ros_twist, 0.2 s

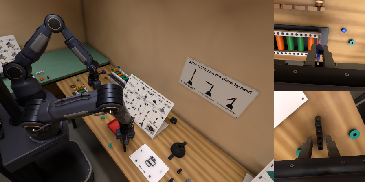R 415 -358 46, 0 0 -100, -88 48 0, 30. L 446 61 158, 0 0 -100, 1 -100 0, 14. Base. Camera 84 -747 930, 53 54 -65, 76 -64 10

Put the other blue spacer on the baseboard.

right_twist: {linear: {x: 0.000, y: 0.000, z: 0.000}, angular: {x: 0.00, y: 0.00, z: 0.00}}
right_gripper: {position: 0.030}
left_twist: {linear: {x: 0.000, y: 0.000, z: 0.000}, angular: {x: 0.00, y: 0.00, z: 0.00}}
left_gripper: {position: 0.000}
cmd_vel: {linear: {x: 0.000, y: 0.000}, angular: {z: 0.00}}
